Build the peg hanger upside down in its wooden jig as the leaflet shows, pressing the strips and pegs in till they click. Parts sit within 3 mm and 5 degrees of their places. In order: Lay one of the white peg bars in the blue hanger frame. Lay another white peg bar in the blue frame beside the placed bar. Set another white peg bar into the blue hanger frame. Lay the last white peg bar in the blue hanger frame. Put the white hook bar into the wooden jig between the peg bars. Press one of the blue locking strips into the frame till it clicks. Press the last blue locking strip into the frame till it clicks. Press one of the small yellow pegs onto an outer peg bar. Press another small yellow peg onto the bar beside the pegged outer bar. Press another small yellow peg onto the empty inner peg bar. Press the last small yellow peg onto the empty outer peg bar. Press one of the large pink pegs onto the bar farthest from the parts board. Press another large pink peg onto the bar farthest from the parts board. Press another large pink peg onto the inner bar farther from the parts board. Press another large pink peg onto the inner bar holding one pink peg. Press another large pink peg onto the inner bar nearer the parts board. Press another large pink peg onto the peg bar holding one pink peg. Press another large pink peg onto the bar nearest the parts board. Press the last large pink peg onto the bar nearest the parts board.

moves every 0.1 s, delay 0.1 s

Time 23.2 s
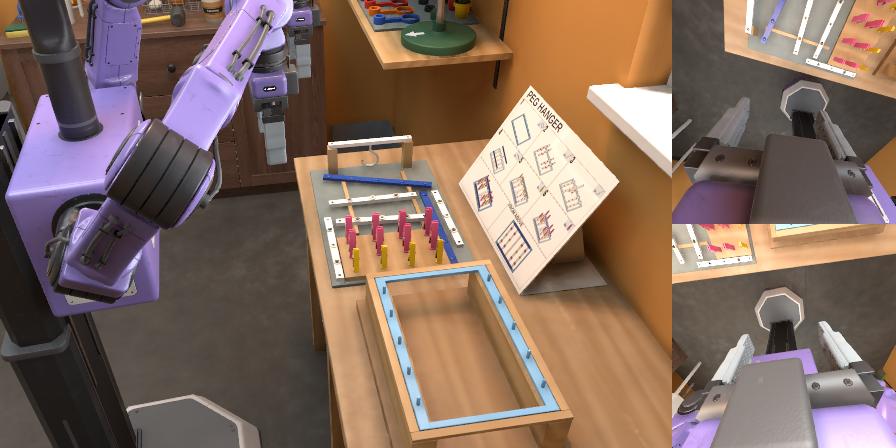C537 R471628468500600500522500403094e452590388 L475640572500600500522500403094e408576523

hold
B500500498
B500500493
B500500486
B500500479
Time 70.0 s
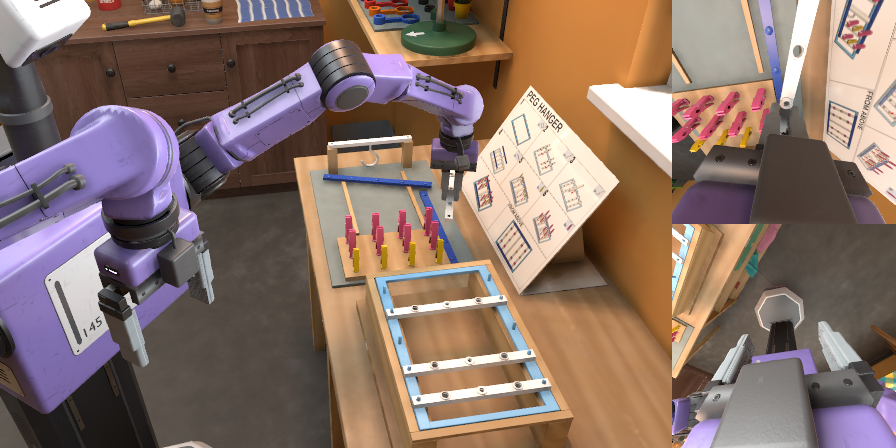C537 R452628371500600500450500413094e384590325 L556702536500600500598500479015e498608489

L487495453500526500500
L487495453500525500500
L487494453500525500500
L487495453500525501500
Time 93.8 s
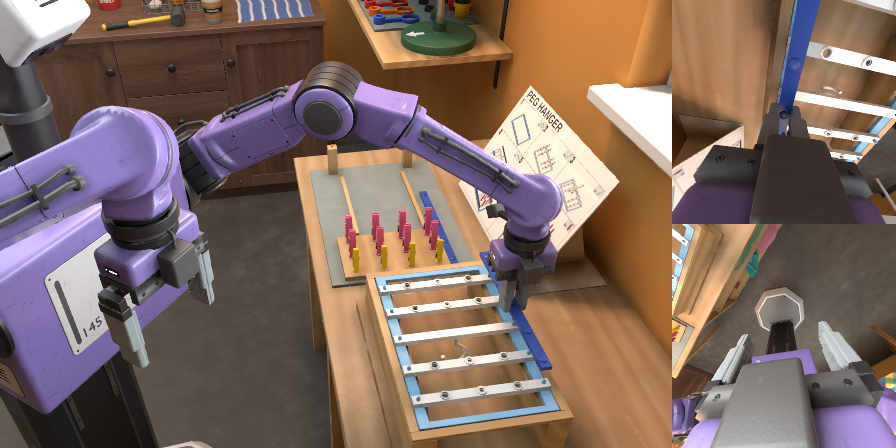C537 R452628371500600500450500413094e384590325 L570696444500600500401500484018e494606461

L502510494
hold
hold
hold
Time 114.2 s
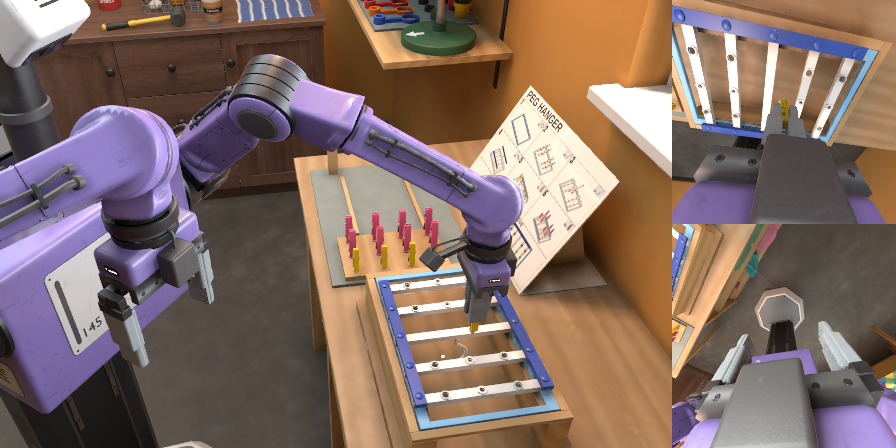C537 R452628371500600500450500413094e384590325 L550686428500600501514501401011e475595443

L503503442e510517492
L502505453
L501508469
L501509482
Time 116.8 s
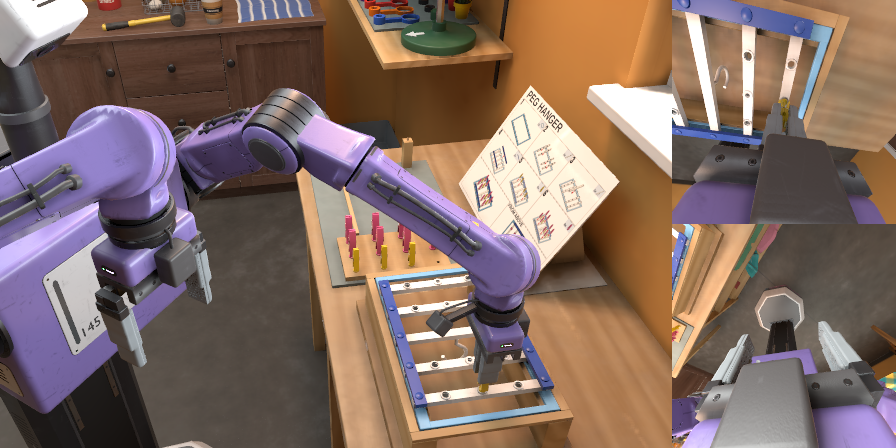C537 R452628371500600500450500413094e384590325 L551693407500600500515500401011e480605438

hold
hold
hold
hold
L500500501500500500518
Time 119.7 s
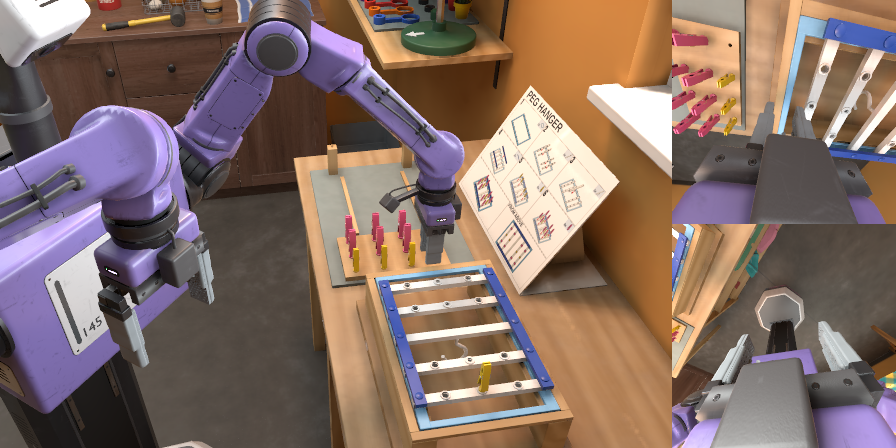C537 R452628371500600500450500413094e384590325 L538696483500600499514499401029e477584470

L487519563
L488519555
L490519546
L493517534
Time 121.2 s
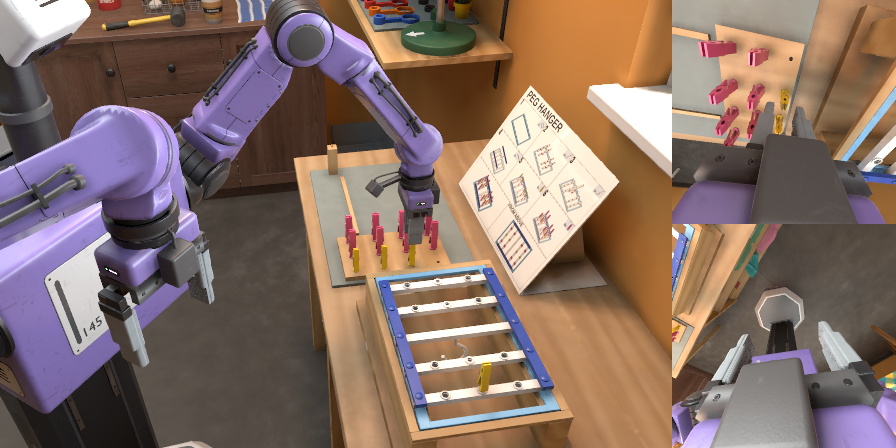C537 R452628371500600500450500413094e384590325 L533708509500600500514500401029e483589488

L500527500
L500525500
L500519500
hold
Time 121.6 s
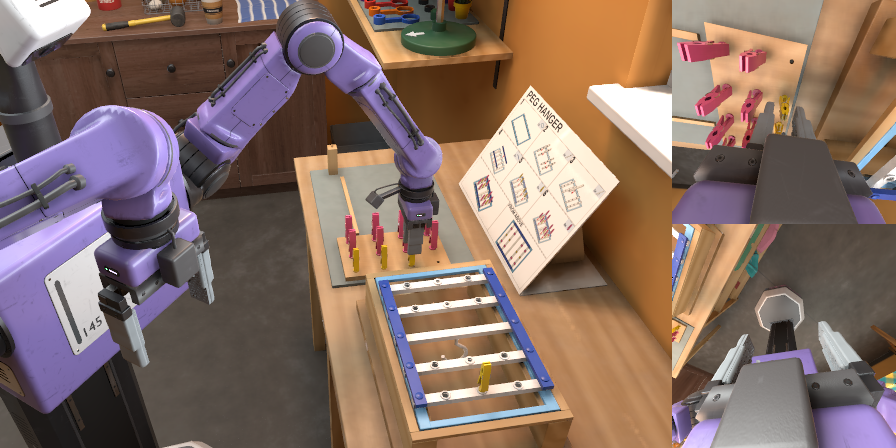C537 R452628371500600500450500413094e384590325 L534715509500600500514500401029e487593489

L500505500
hold
L500500500500500500472
hold
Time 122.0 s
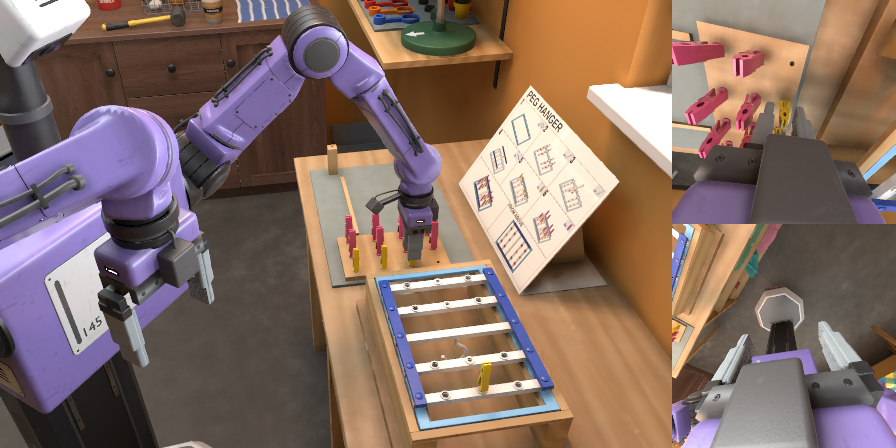C537 R452628371500600500450500413094e384590325 L534718509500600500514500401029e488595490

hold
hold
L500499500
L500494500
L500486500
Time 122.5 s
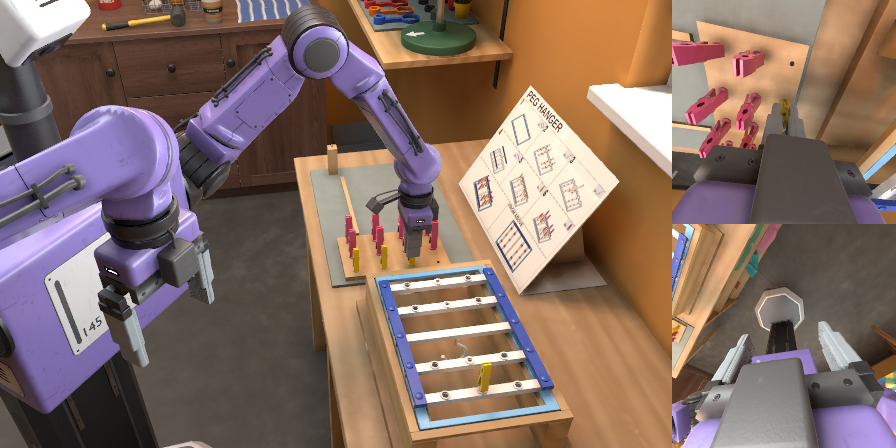C537 R452628371500600500450500413094e384590325 L534718509500600500514500401011e488595490

L500472498
L500458494
L502447485e474474477
L504442474
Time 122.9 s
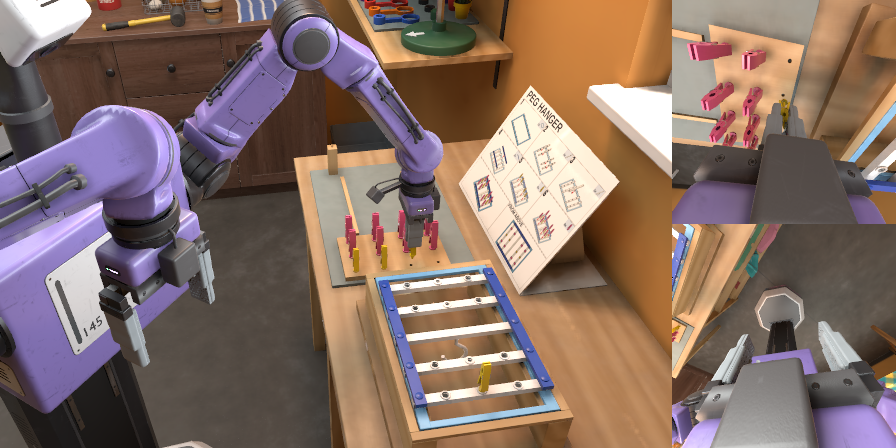C537 R452628371500600500450500413094e384590325 L534707507500600500514500401011e482588487

L507445462
L509452451
L511463442
L512472436
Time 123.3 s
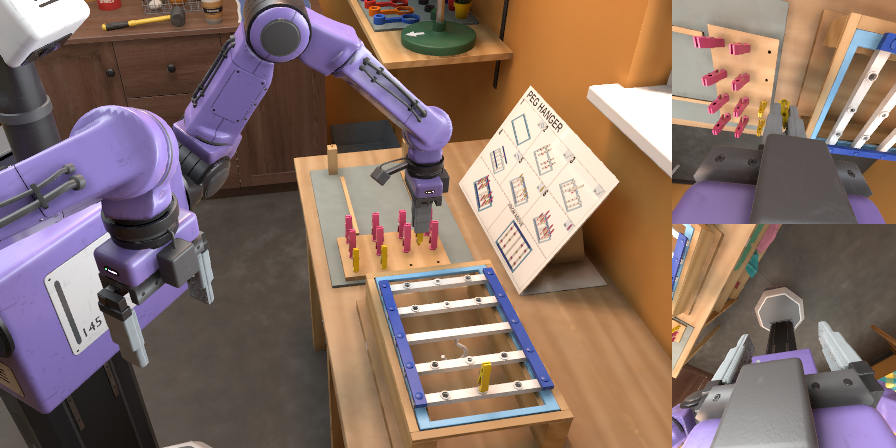C537 R452628371500600500450500413094e384590325 L536692496500600500514500401011e476583479

L513480432
L514486430
L514490429
L514493429
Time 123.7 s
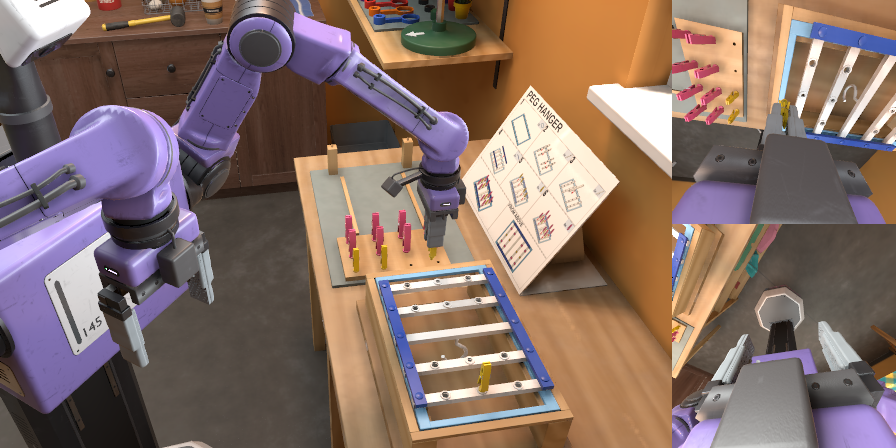C537 R452628371500600500450500413094e384590325 L540685475500600501514501401011e472582468

L513495428
L513496428
L514497428499499500500
L514499428
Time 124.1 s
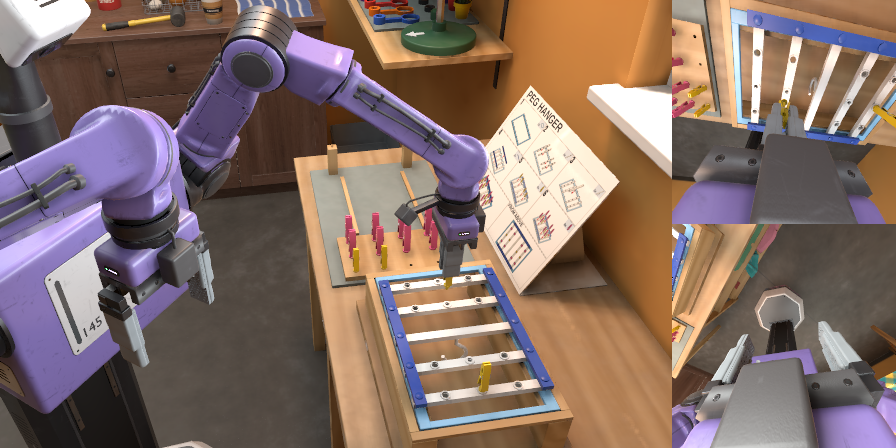C537 R452628371500600500450500413094e384590325 L544683452500600501514501401011e472585457

L513501431
L512504436
L510509446
L508513458
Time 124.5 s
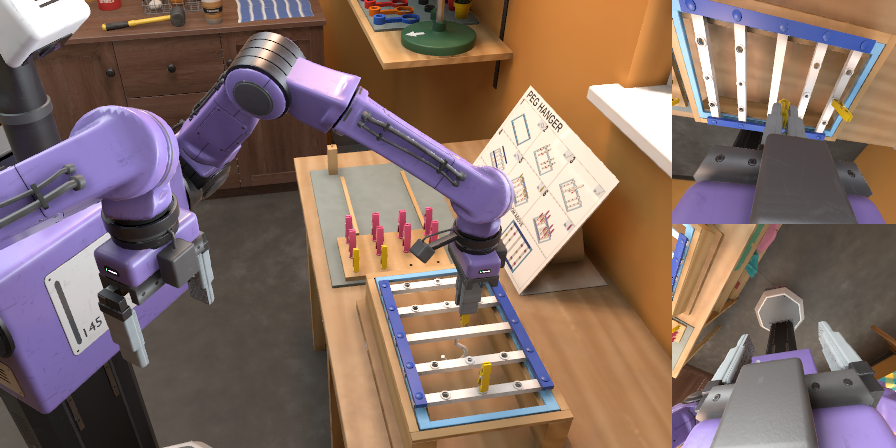C537 R452628371500600500450500413094e384590325 L547684431500600500515500401011e474590449

L505515474
L502514486
L501510495
hold
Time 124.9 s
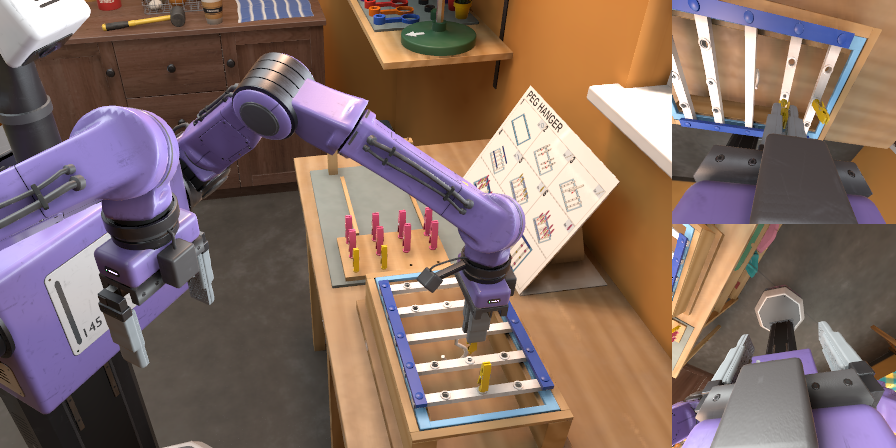C537 R452628371500600500450500413094e384590325 L549688422500600500515500401011e477595444

hold
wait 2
L500502500
L500504500
L499507500e500504494
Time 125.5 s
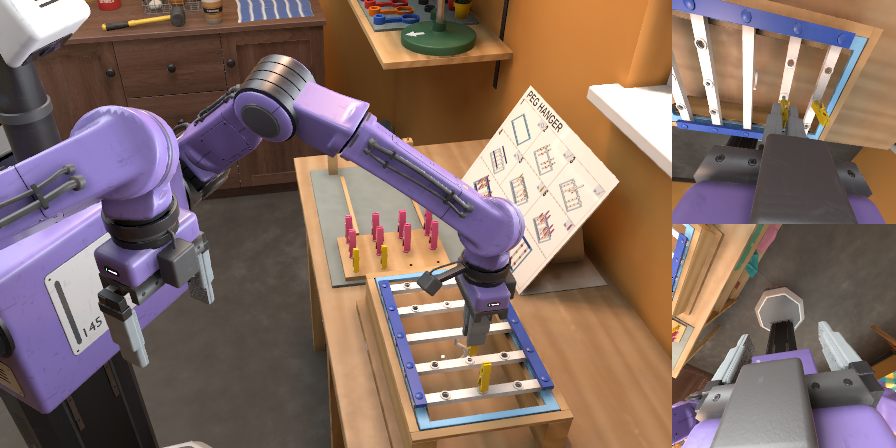C537 R452628371500600500450500413094e384590325 L549689422500600500515500401011e477596444

L499510500501500500500e501505494
L500512500e502506494
L500514500
L500514500
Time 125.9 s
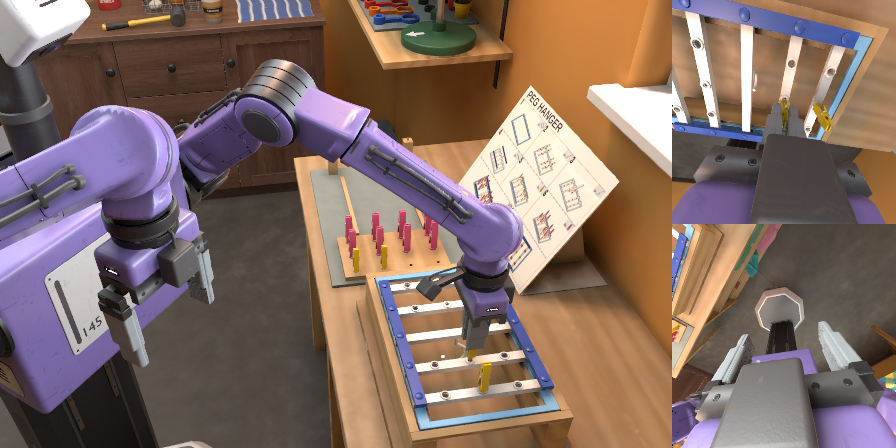C537 R452628371500600500450500413094e384590325 L549692422500600500515500401011e477597442

L500514500
L500515500
L500517500
hold
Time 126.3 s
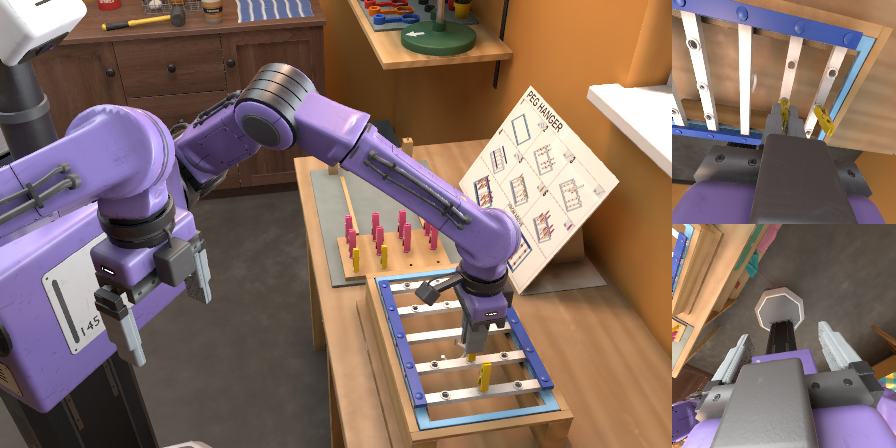C537 R451628371501600500450500413094e384590325 L549694422501600501515500401011e478599442

L500516500
L500509500500500501500
L500502500
L500500500
hold
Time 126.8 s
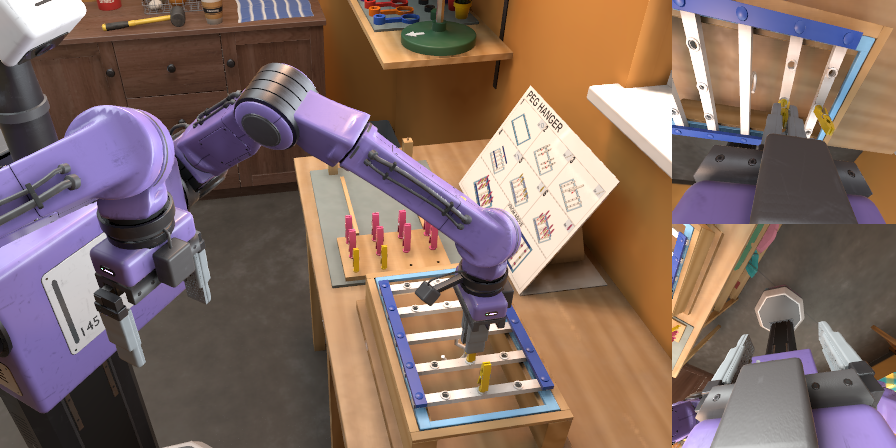C537 R451628371500600500450500413094e384590325 L549694422501600500515500401011e478598442

hold
hold
hold
L500500500500500500518
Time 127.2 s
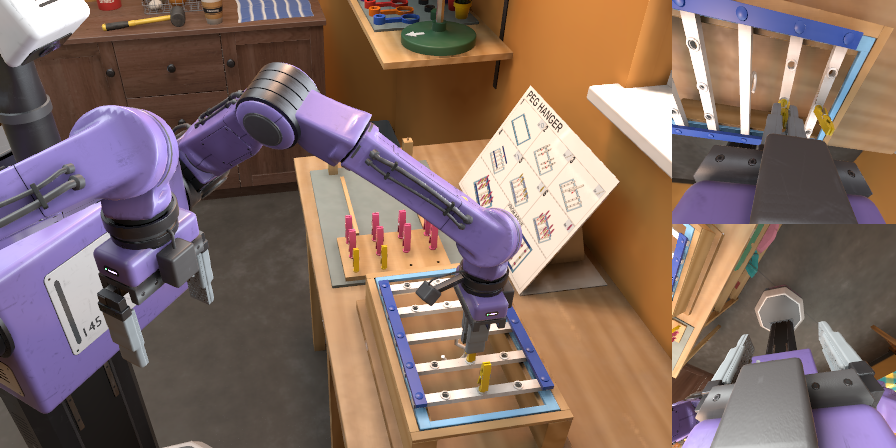C537 R452628371500600500450500413094e384590325 L549694422500600500515500401011e478598442

hold
hold
hold
L500498500
L500493500
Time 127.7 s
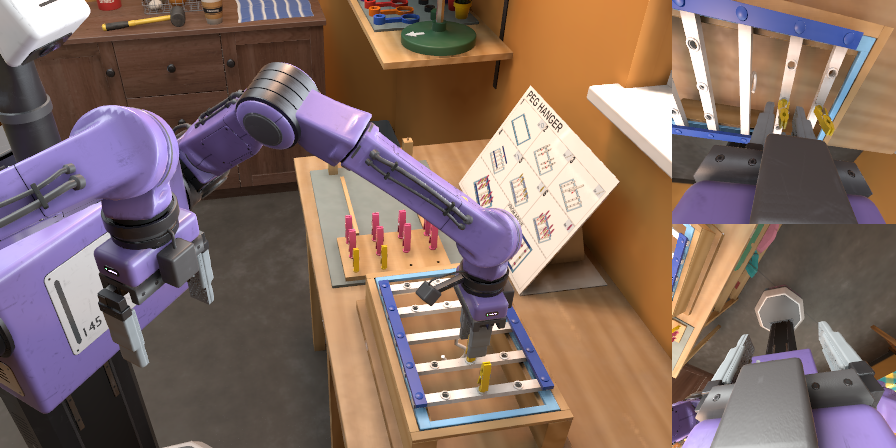C537 R452628371500600500450500413094e384590325 L549694422500600500515500401029e478598442

L499485501
L498475505
L495469513
L489473530
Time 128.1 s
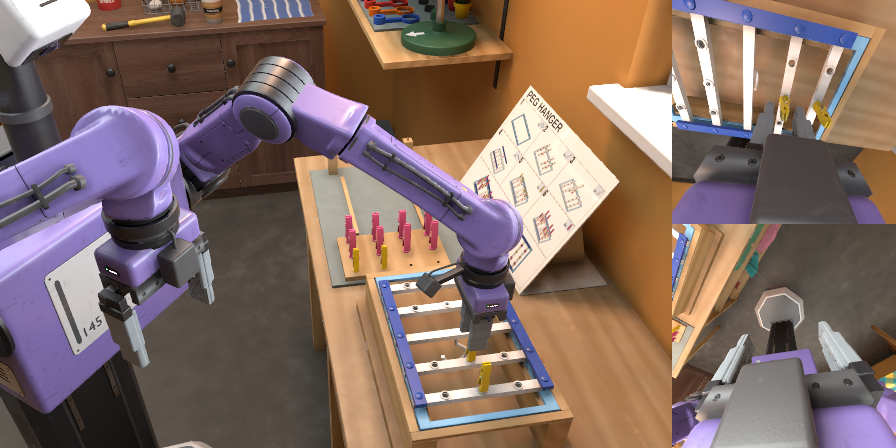C537 R452628371500600500450500413094e384590325 L548689423500600500515500401029e477596443

L482482547
L477495560
L474505567e485478524
L473513569e488482524
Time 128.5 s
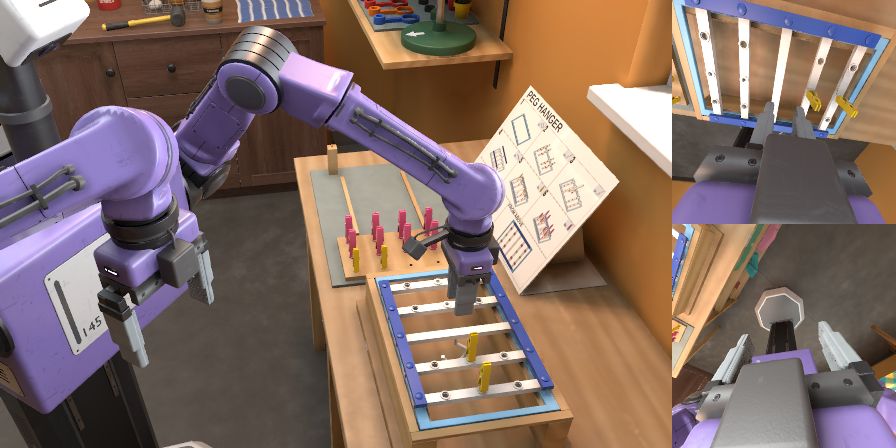C537 R452628371500600500450500413094e384590325 L544683437501600500515500401029e471588449

L473517570e492485526
L472519570500501501500e496487528
L472521570
L472522570
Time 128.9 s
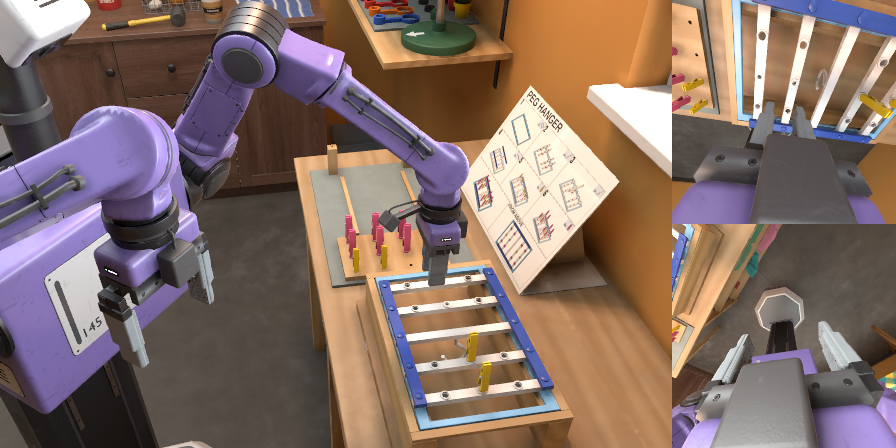C537 R452628371500600500450500413094e384590325 L535689462500600500515500401029e469582460

L473522569
L473523569
L474523568
L474524567
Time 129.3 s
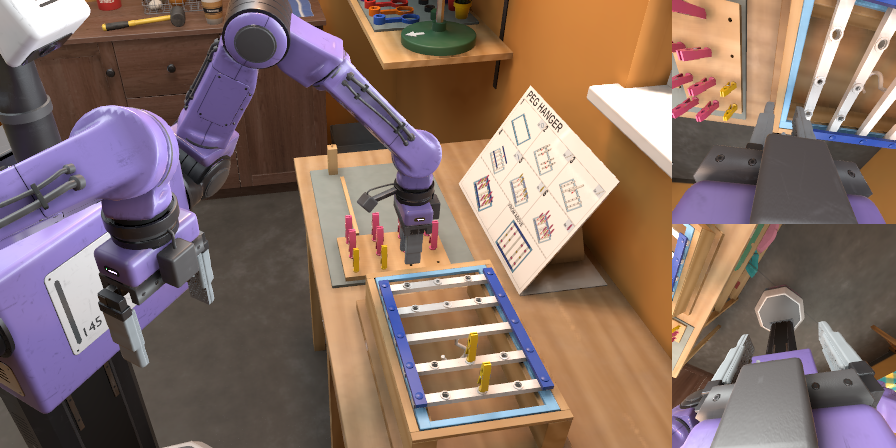C537 R452628371500600500450500413094e384590325 L527696484500600499514499401029e471580471

L475523563
L479522555
L482521545
L488518530
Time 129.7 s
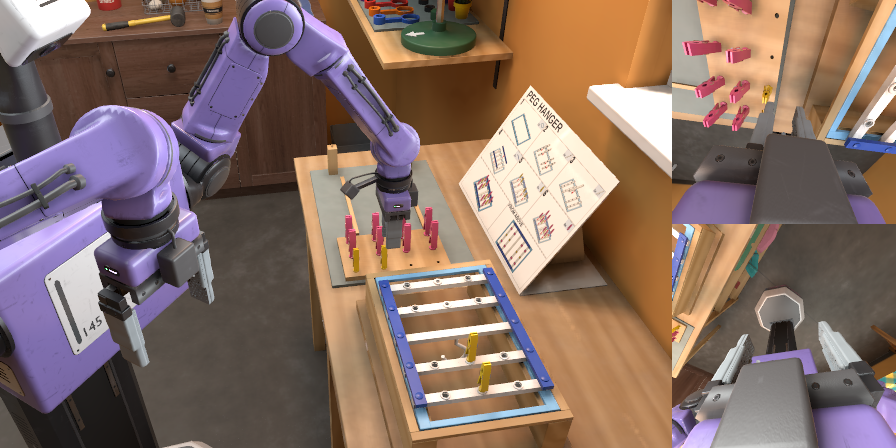C537 R452628371500600500450500413094e384590325 L521703501500600499514499401029e473581481

L493515517
L497510507
hold
L500502501
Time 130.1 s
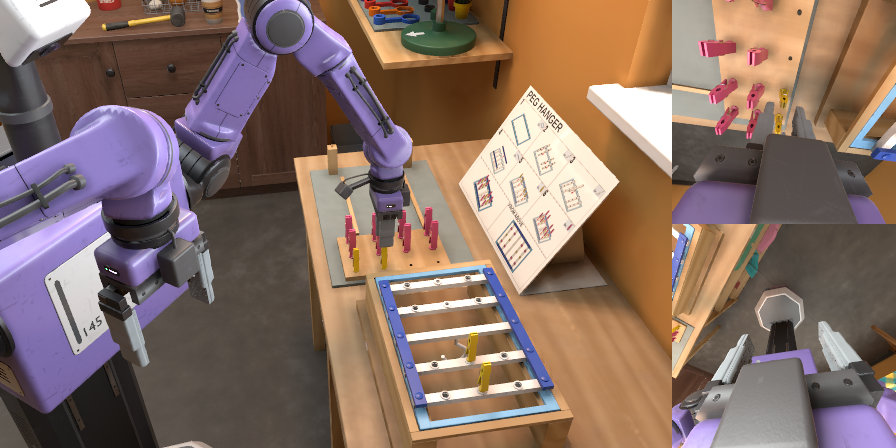C537 R452628371500600500450500413094e384590325 L519707507500600500514500401029e475583486

hold
hold
L500506500
L500514500
L500522500
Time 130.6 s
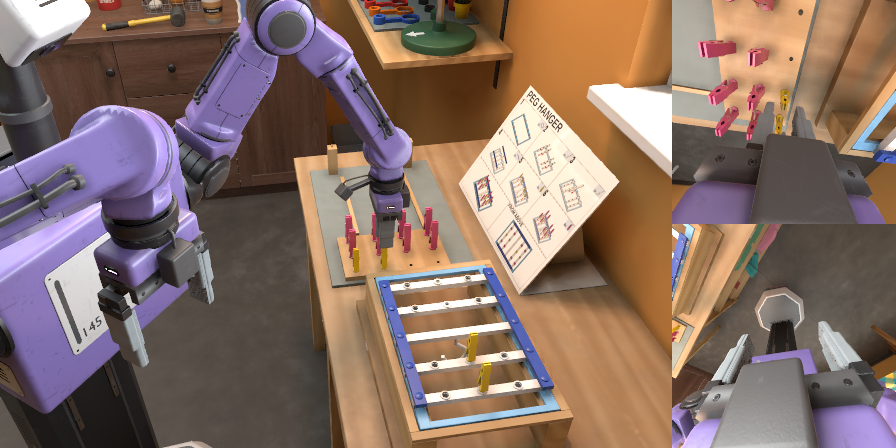C537 R452628371500600500450500413094e384590325 L519709507500600500514500401029e477584487

L500527500
L501524500
L500519500
hold
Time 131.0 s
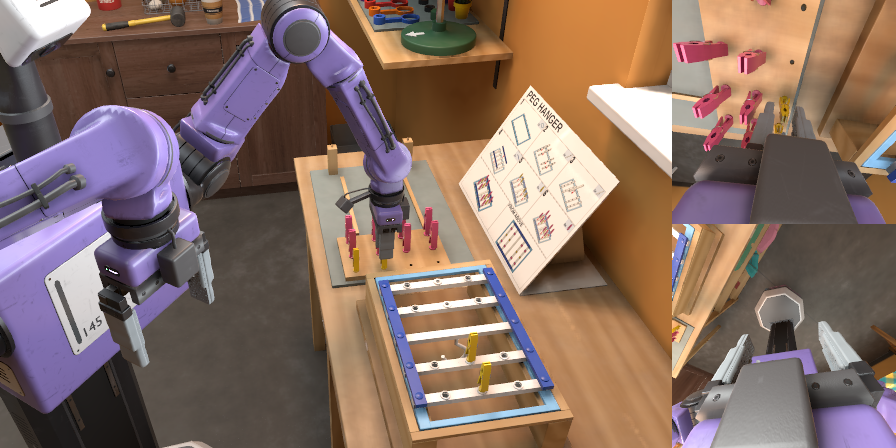C537 R452628371500600500450500413094e384590325 L519716507500600500514500401029e481588489

hold
hold
L500500499500500500472
hold
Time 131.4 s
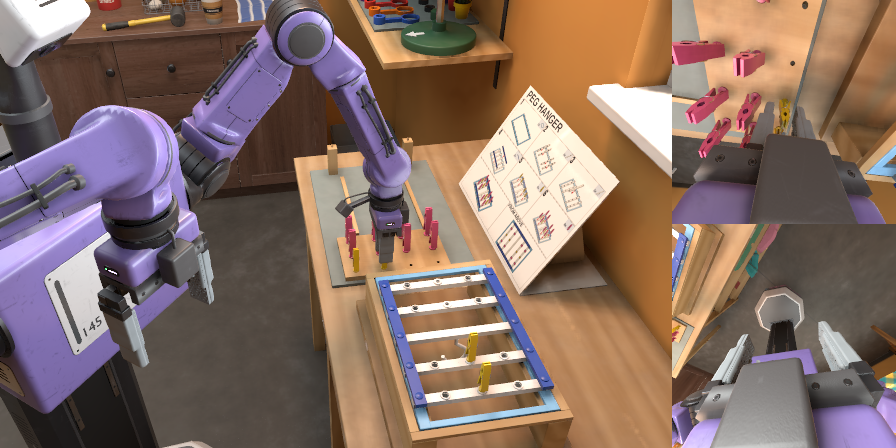C537 R452628371500600500450500413094e384590325 L519718507500600500514500401026e483589489

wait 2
L500499500
L500494500
L500486500
L501470498
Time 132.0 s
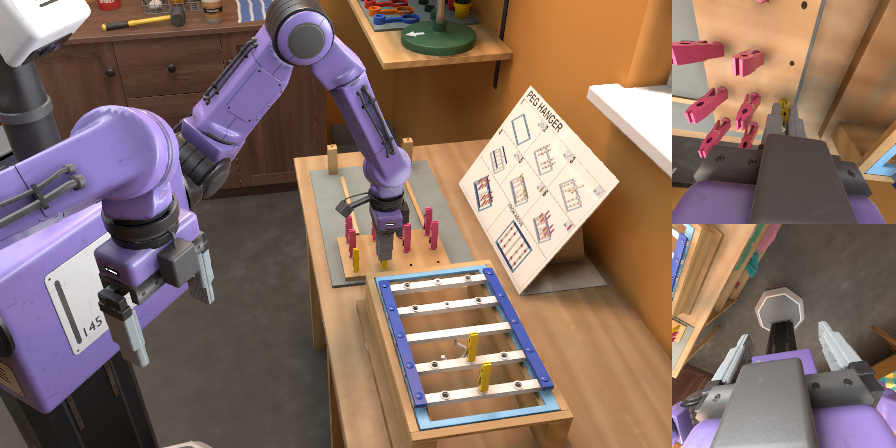C537 R452628371500600500450500413094e384590325 L519718507500600500514500401011e482589489

L503456493
L508446483
L514443471
L520449459500500500500
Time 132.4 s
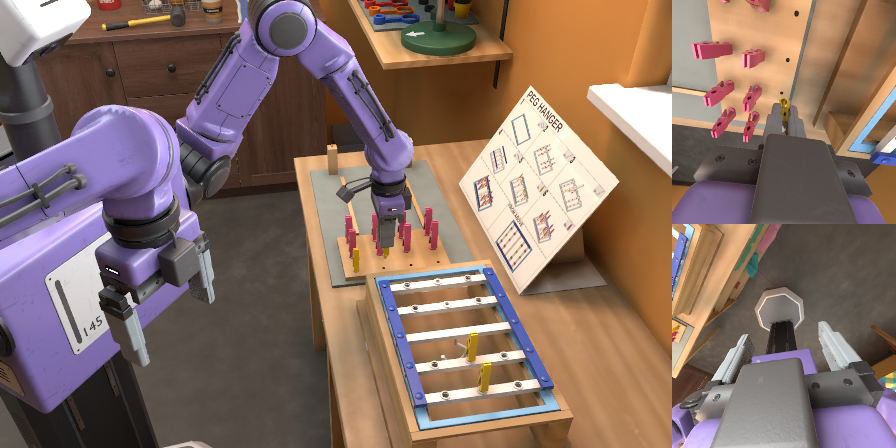C537 R452628371500600500450500413094e384590325 L520706505500600500514500401011e475583485

L526458449
L529468442
L531475437
L532480435
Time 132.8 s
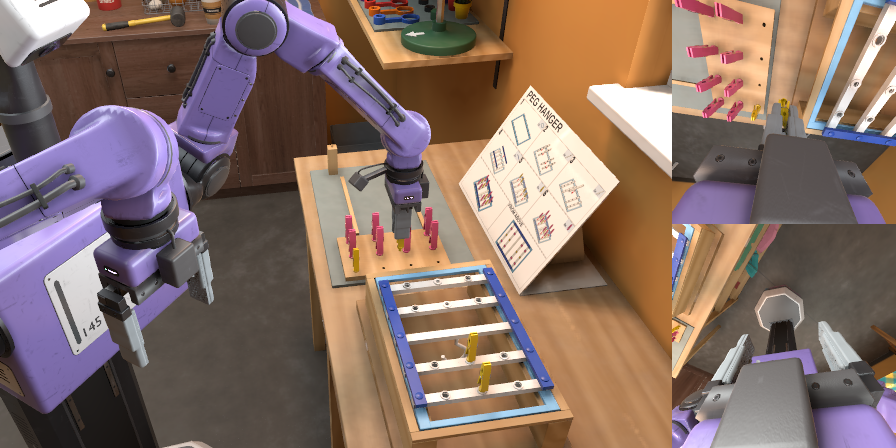C537 R452628371500600500450500413094e384590325 L527691490500600501514501401011e468579474

L532483434
L532487436e508512468
L530491439e511514471
L525500448499499500500
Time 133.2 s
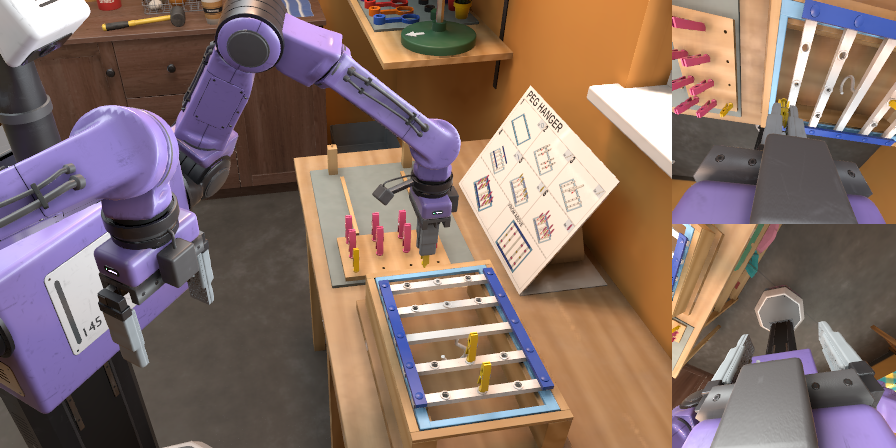C537 R452628371500600500450500413094e384590325 L538685468500600501514501401011e470582461

L520508459
L512513474
L507514487
L503510495
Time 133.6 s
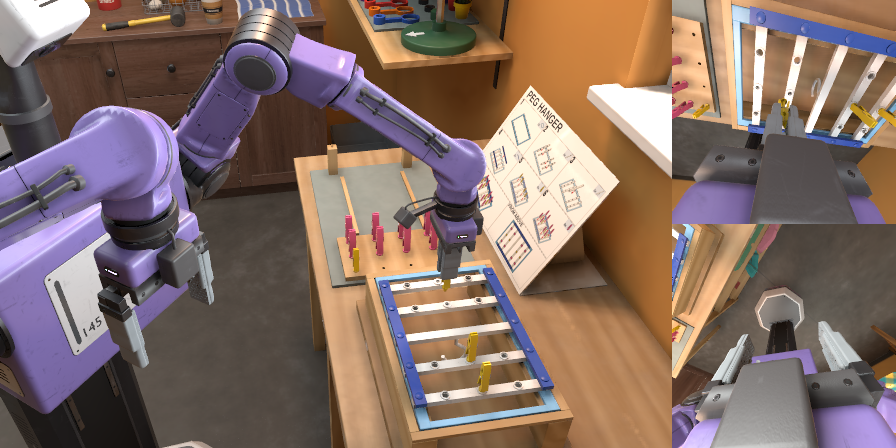C537 R452628371500600500450500413094e384590325 L543687455500600500515500401011e473586456

hold
hold
hold
hold
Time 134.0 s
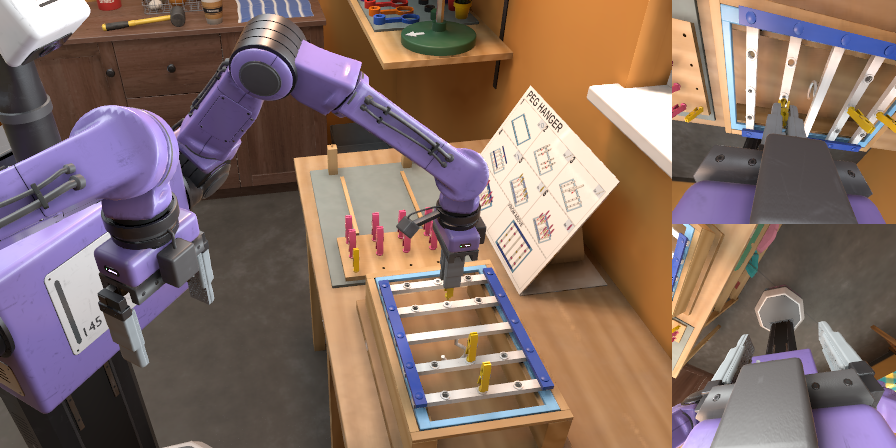C537 R452628371500600500450500413094e384590325 L544689454500600500515500401011e474587456

L499502500
L499503500
L499506499
L500508499
L500510500
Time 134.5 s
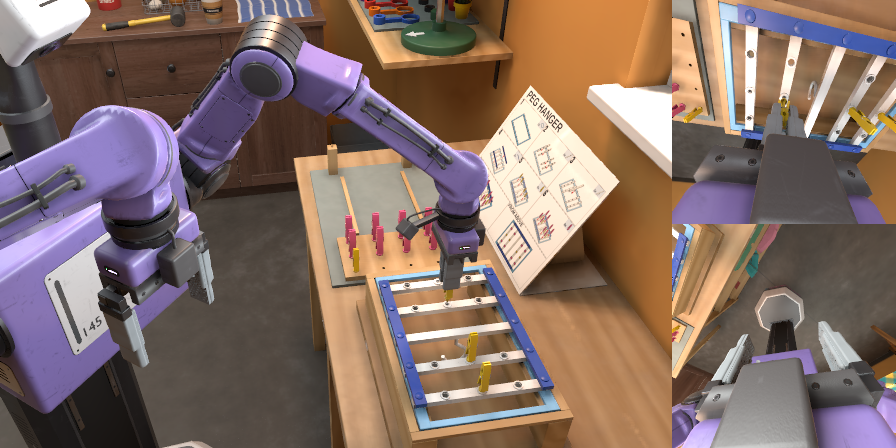C537 R452628371500600500450500413094e384590325 L544690454500600500515500401011e474587456

L500511500
L500512500
L500512500
L500512500
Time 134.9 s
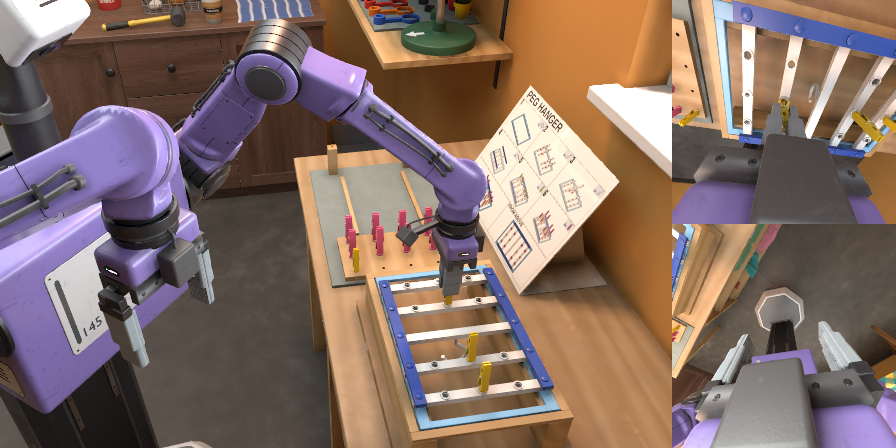C537 R452628371500600500450500413094e384590325 L544693454500600500515500401011e476588455

L500515500
L500517500
L500517500
hold
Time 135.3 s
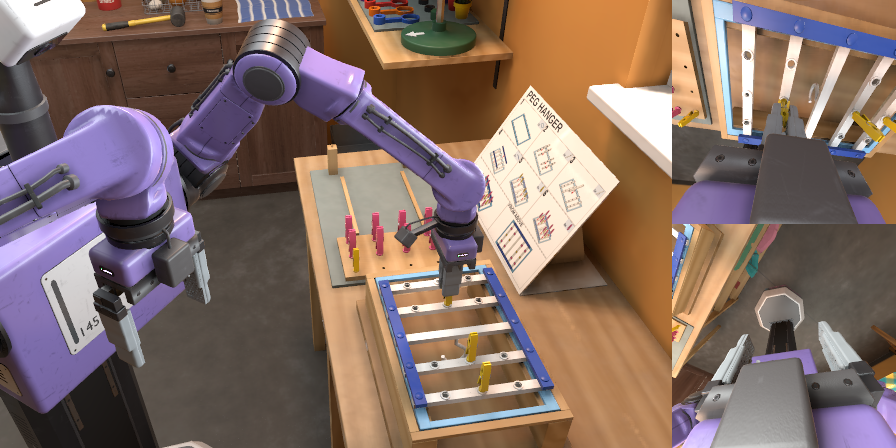C537 R451628371501600500450500413094e384590325 L544693454501600500515500401011e477589455

L500516500
L500509500
L500502500
L500501500
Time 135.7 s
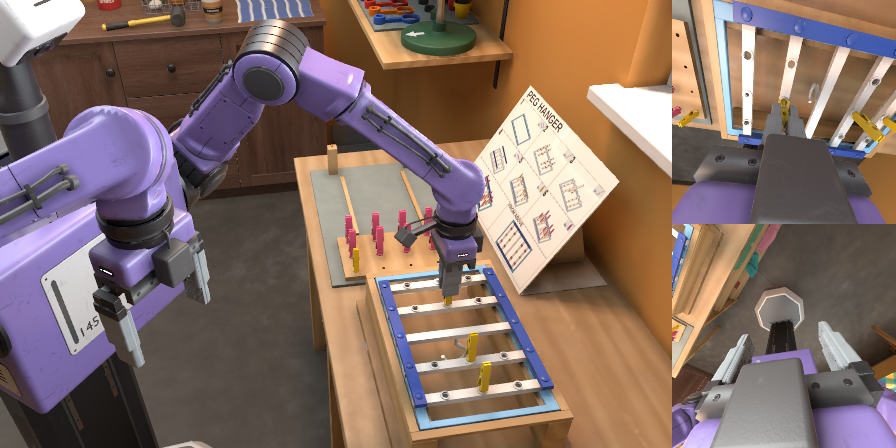C537 R451628371501600500450500413094e384590325 L544693454501600500515500401011e477589455

hold
hold
hold
hold
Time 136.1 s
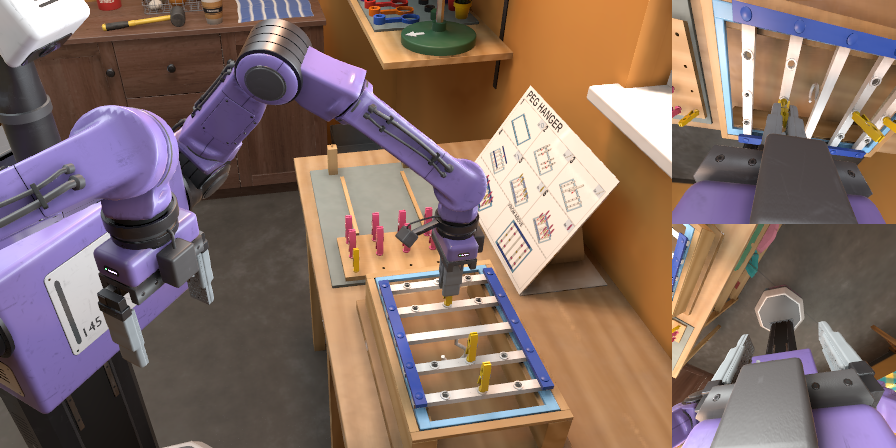C537 R452628371500600500450500413094e384590325 L544693454500600500515500401011e476588456

hold
L500500500500500500518
hold
hold
hold
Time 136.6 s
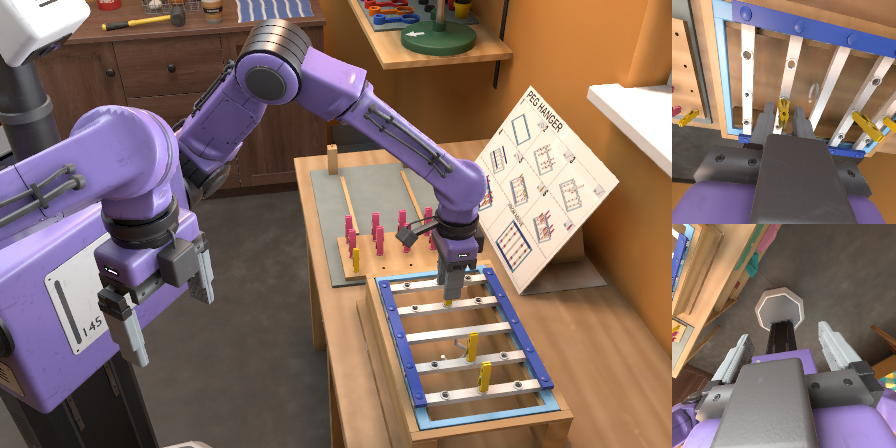C537 R452628371500600500450500413094e384590325 L544694454500600500515500401029e476588456

L500497500
L500492500
L499482502
L497471503
L491468510
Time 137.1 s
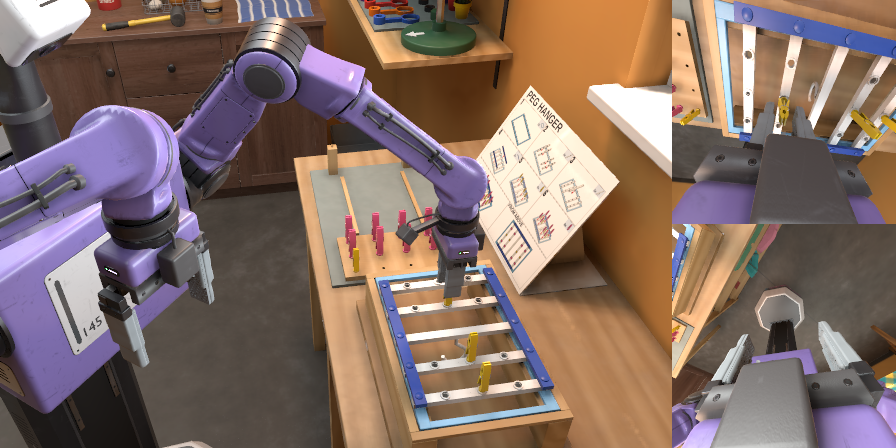C537 R452628371500600500450500413094e384590325 L544691454500600500515500401029e475588456

L482473521
L473486533
L466501543e479484515
L461513548500501500500
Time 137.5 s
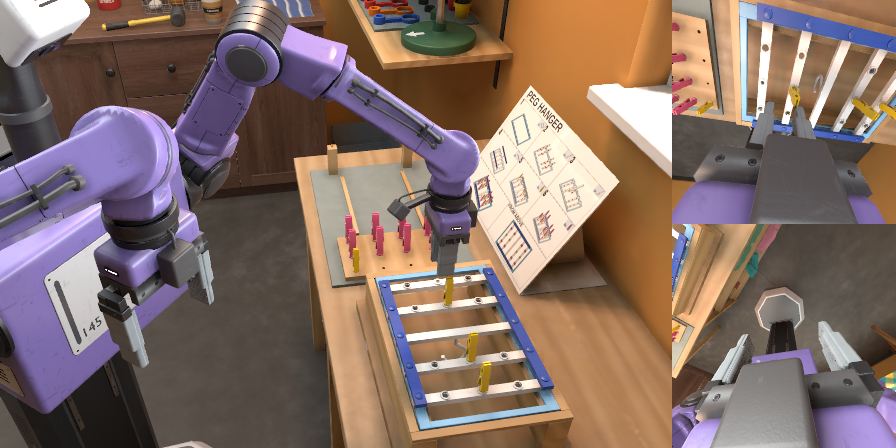C537 R452628371500600500450500413094e384590325 L539683459500600500515500401029e469582459

L458521551
L457524551
L457526551
L458527550
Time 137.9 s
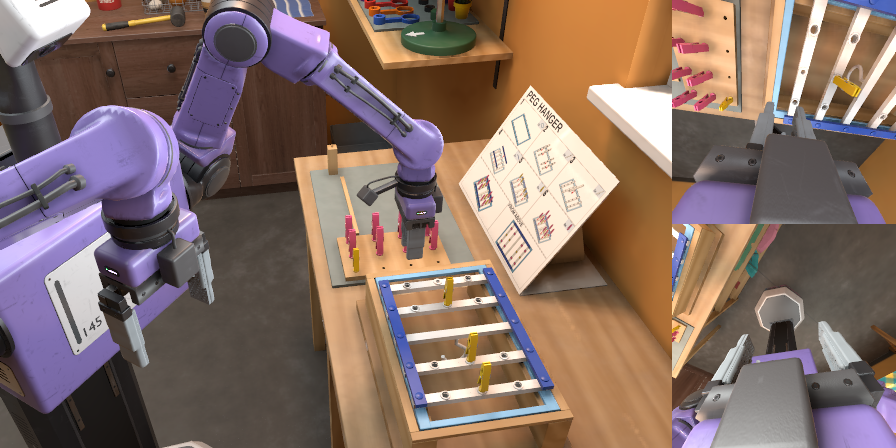C537 R452628371500600500450500413094e384590325 L527688475501600500515499401029e464578466

L458527550
L459528549
L461527546
L466526540501501501500
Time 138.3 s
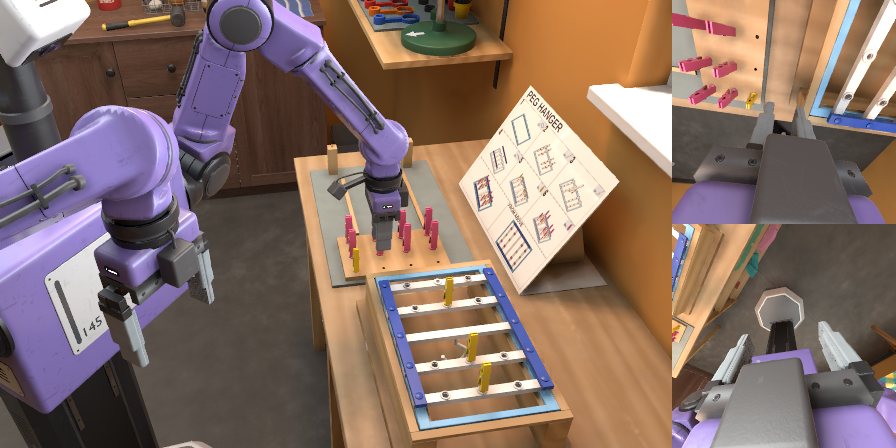C537 R452628371500600500450500413094e384590325 L515696491501600499514499401029e463576475

L472524533
L480521524
L488518514501500500500
L494512507
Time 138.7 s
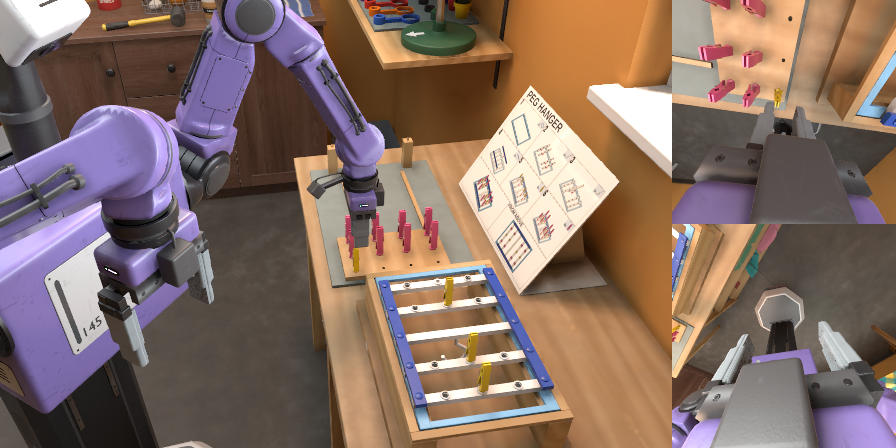C537 R452628371500600500450500413094e384590325 L505704503500600499514499401029e466578484

L498507502
hold
hold
hold
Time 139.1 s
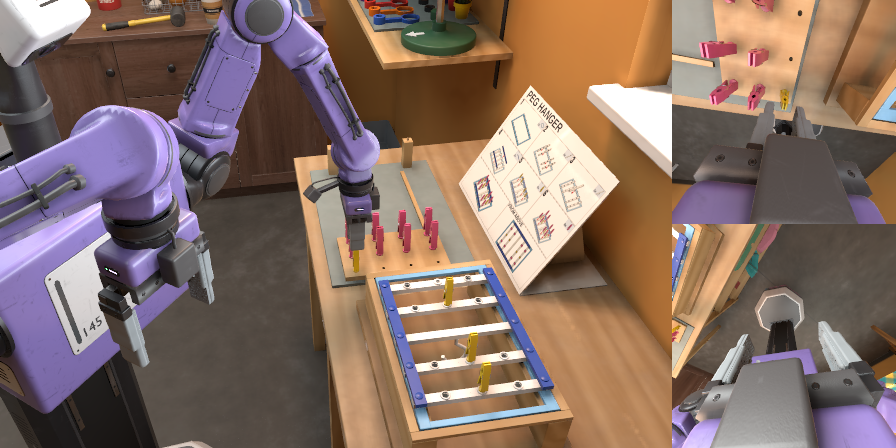C537 R452628371500600500450500413094e384590325 L504707505500600500514500401029e468579486

L500507500
L500514500
L500523500
L500527500
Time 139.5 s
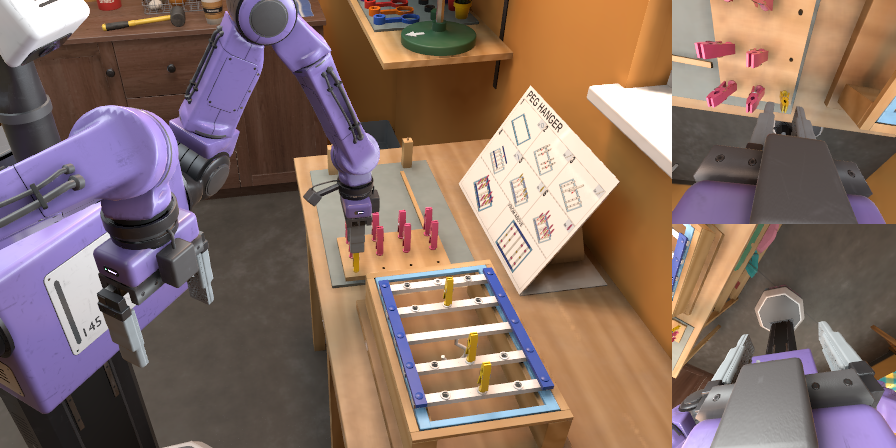C537 R452628371500600500450500413094e384590325 L504711505500600500514500401029e471581488

L500524500
L500518500
L500510500
L500505499
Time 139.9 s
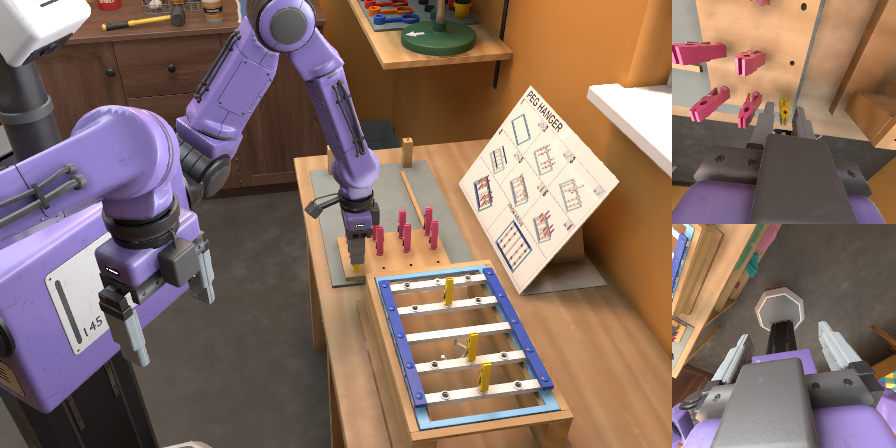C537 R452628371500600500450500413094e384590325 L504717505500600500514500401029e476584490

hold
L500501500500500500472
hold
hold
